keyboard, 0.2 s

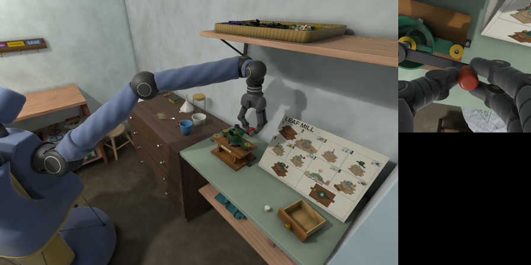R 231 482 737, 5 100 -5, 74 -7 -67, 8, tips 0 -16 176, 15 15 177, -15 15 177. Base. Camera 699, -1 56 83, 100 2 0

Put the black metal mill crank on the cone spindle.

> d1 f8 w1 x8
